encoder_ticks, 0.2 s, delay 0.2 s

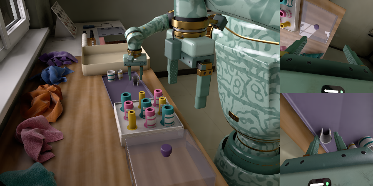R joints 81 86 -73 118 -127 102 -72, 424 -428 44, -1 -2 -100, 95 -31 0, 43. L joints 141 41 -99 91 163 -130 98, 528 229 309, 0 0 -100, 0 100 0, 110. Torso joints 182. Base. Camera 774 638 552, -29 -83 -47, -94 34 -2
2972,3029,1218,3391,599,3208,1234,43,3649,2519,919,3082,3904,570,3158,110,182,0,0,2048

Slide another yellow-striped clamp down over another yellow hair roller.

2971,3029,1217,3390,599,3206,1234,27,3648,2519,919,3082,3904,570,3158,110,182,0,0,2048
